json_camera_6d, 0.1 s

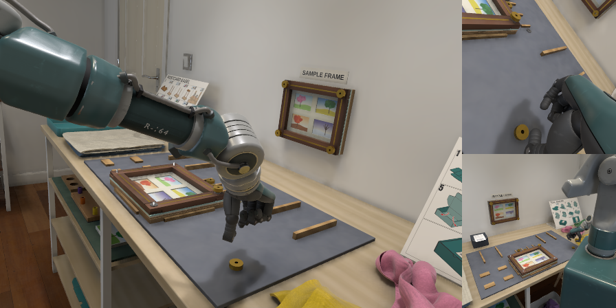R 12 148 627, -10 95 28, 40 -22 89, 18, tips 17 24 107, 17 70 108, 6 43 74, -10 41 66, -22 39 59. Base. Camera 1188, 10 -96 -27
{"arm": {"position": [0.012, 0.148, 0.627], "rotation": [-0.913, -0.202, 0.355, 0.396, -0.223, 0.891], "gripper": 0.018, "thumb": [0.017, 0.024, 0.107], "index": [0.017, 0.070, 0.108], "middle": [0.006, 0.043, 0.074], "ring": [-0.010, 0.041, 0.066], "little": [-0.022, 0.039, 0.059]}, "base": [0.000, 0.000, 0.000]}

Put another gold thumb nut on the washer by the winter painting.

{"arm": {"position": [0.019, 0.184, 0.629], "rotation": [-0.914, -0.196, 0.356, 0.395, -0.221, 0.892], "gripper": 0.018, "thumb": [0.017, 0.024, 0.107], "index": [0.017, 0.069, 0.108], "middle": [0.007, 0.043, 0.074], "ring": [-0.010, 0.041, 0.066], "little": [-0.021, 0.039, 0.059]}, "base": [0.000, 0.000, 0.000]}
